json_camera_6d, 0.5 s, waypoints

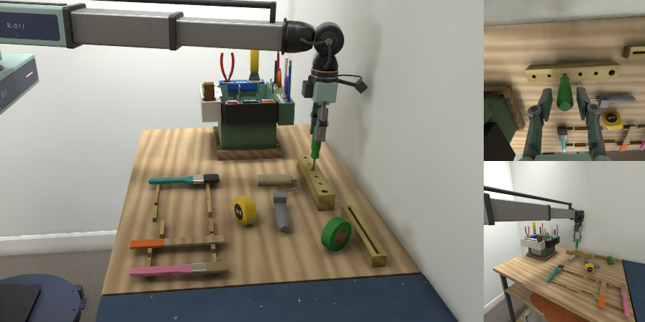R 189 -72 1181, -4 92 40, 9 40 -91, 39. Base. Camera 560, 0 -91 -41
{"arm": {"position": [0.189, -0.072, 1.181], "rotation": [0.995, 0.002, 0.102, 0.092, 0.402, -0.911], "gripper": 0.039}, "base": [0.000, 0.000, 0.000]}

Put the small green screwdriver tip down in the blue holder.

{"arm": {"position": [0.189, -0.069, 1.183], "rotation": [0.995, 0.001, 0.103, 0.093, 0.400, -0.912], "gripper": 0.000}, "base": [0.000, 0.000, -0.001]}
